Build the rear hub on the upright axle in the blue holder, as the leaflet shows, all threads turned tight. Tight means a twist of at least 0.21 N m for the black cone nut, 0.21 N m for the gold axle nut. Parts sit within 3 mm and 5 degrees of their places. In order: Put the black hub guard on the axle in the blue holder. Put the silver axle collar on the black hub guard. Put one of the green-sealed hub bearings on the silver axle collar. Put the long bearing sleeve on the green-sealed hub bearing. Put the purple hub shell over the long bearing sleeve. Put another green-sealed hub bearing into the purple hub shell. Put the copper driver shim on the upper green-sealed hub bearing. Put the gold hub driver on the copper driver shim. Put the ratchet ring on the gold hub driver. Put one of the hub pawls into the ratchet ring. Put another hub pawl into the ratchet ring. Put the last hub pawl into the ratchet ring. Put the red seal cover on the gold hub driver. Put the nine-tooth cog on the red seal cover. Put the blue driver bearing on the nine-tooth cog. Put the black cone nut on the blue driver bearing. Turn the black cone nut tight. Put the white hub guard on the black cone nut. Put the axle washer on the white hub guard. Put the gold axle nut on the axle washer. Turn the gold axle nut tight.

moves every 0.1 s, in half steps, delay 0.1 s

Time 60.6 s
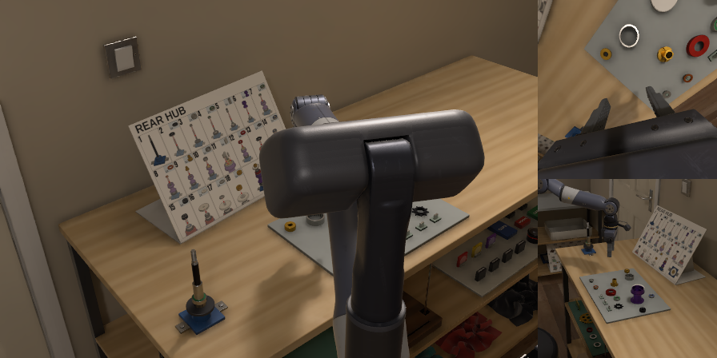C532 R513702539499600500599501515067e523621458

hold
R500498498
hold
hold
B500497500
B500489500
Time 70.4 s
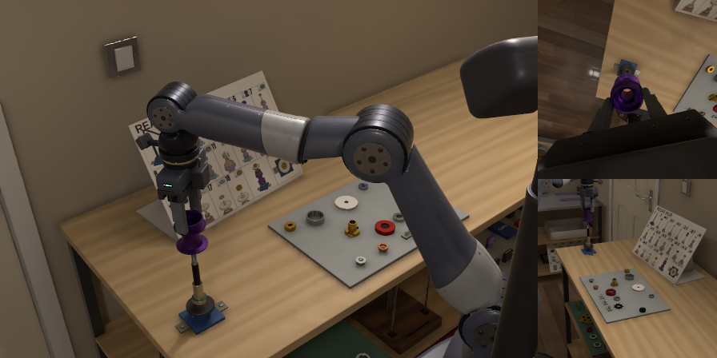C532 R455671488500600500531500595052e534618462

R502532500498498500500
R502552500498498498500
R500564502499500494500
R500568502499500494500
R500566502498500496500
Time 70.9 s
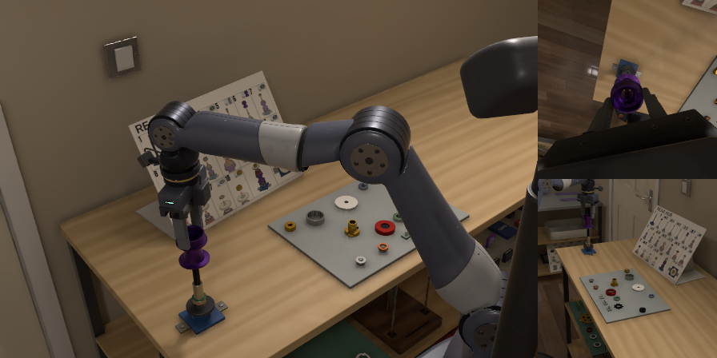C532 R454684489504600499531500595052e531621463

R500552500498500496500
R500538500
R502524500
R504510500
R506502499
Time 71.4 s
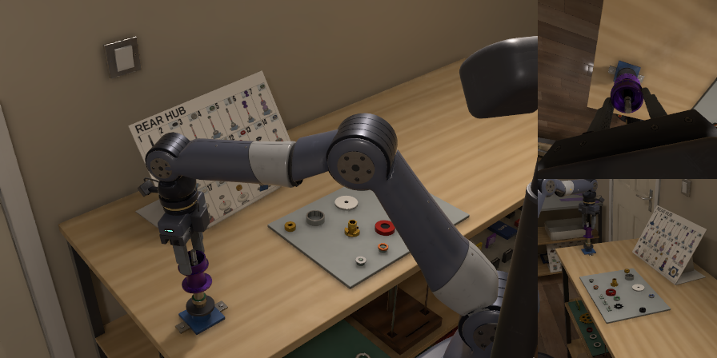C532 R454696489506600498530500595052e529623463

R508500497
R508500497501500506500
R506502499503500512500
R504502498503500510500
hold
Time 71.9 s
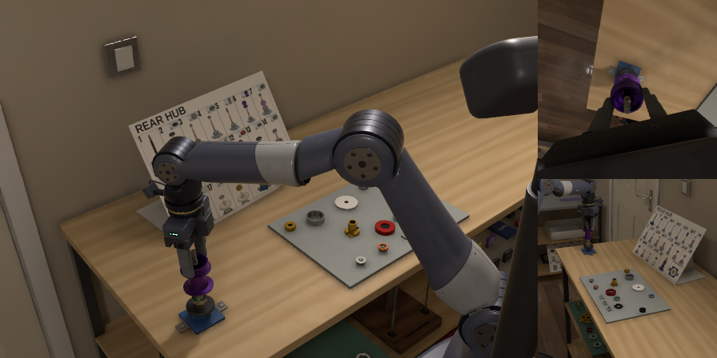C532 R455698488500600500530500595052e533620462

R502498500
hold
R502498500
R502508500500500498500
R500518500
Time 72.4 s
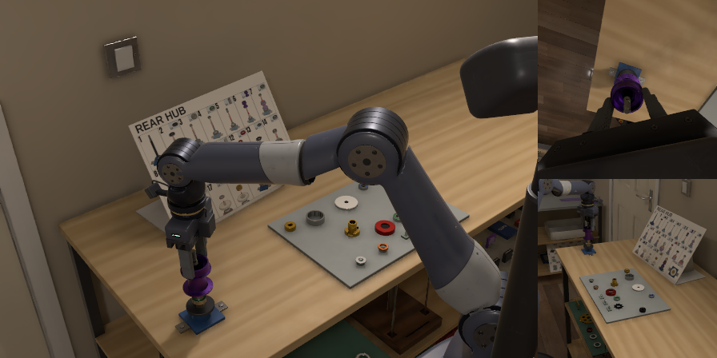C532 R455699488501600500530500595052e532620462

R500520502498500498500
R500518502498500496500
R500512500
R502508498
R506502501
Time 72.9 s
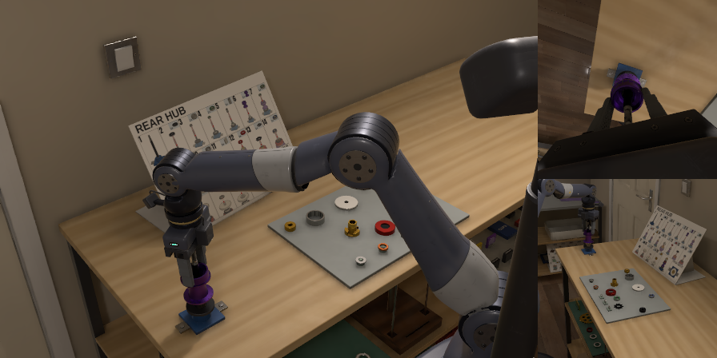C532 R454704489503600499530500595052e529622463

R508500499500500502500
R506502499500500504500
R502504500502500504500
R502502500
hold
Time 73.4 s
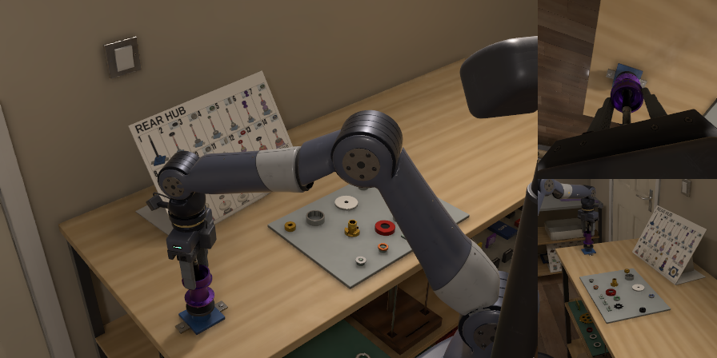C532 R455705488501600500530500595052e531621463

hold
R502500500
R502504500
hold
hold
hold
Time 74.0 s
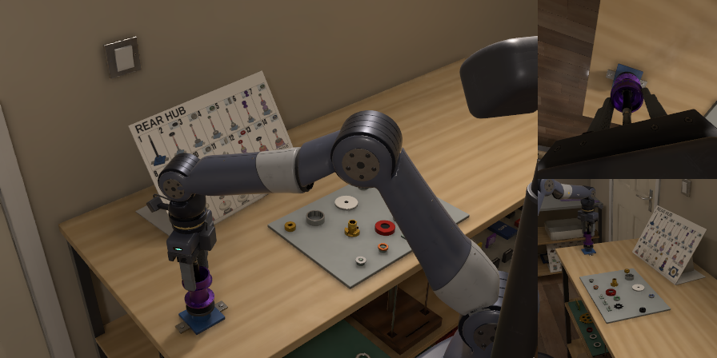C532 R455706488501600500530500595052e530621463

R502498498500500500511
hold
hold
hold
R510488499
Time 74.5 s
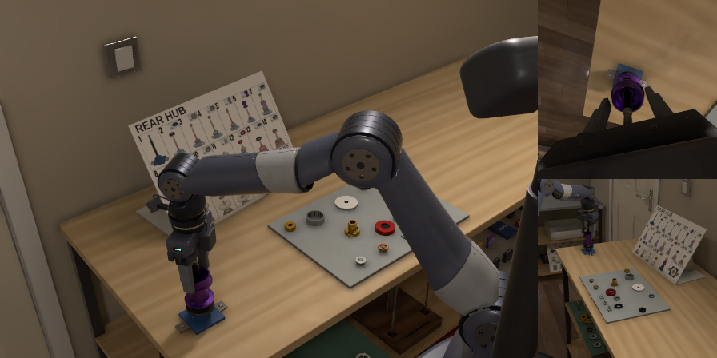C532 R455706488501600500530500595063e530621463

R521468494
R543454494500504502481
R569454497500508502500
R587466513500514500500
R591488537500524500500
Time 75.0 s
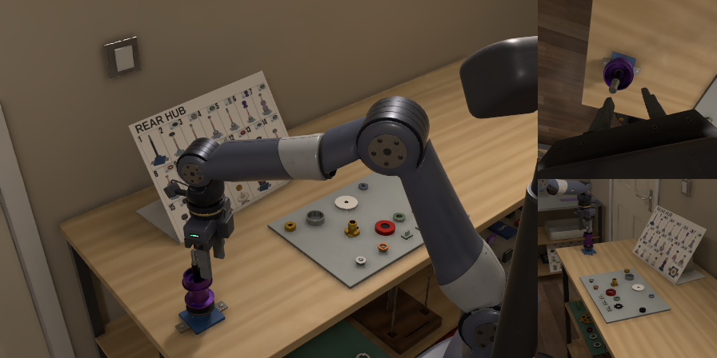C532 R468696488500600500536500593044e544612460

R587508555500532498500
R584514561500532498500
R584516563500532500500
R582516563500534500500
R584516563500534500500
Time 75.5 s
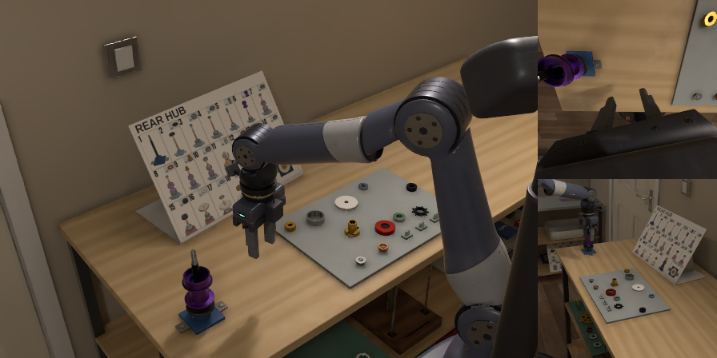C532 R491700505500600500563500578044e556608463

R582514561500532500500
R584516563500534498500
R584516563500534498500
R582516563502532500500
R582516563502532500500
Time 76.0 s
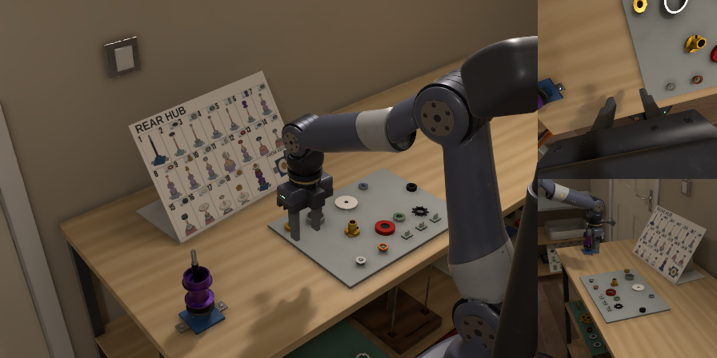C532 R516705523499600500586501552044e564606467

R584516563500534498500
R582516563500534498500
R580516561502532500500
R582516563502532500500
R584516563500534498500
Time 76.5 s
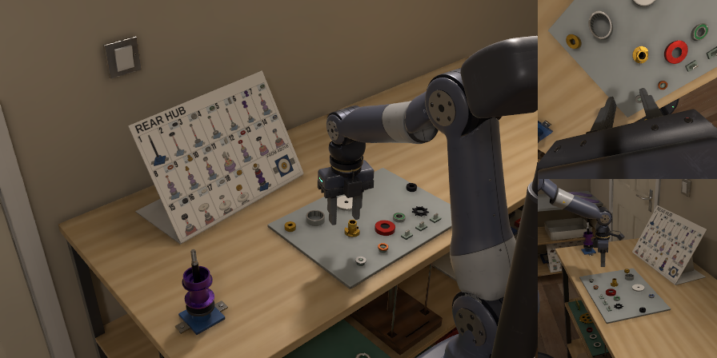C532 R538710540499600500597501522044e569608475

R584516563500534498500
R584516563502534500500
R580516563502532500500
R580518563500532498500
R578522560500532498500
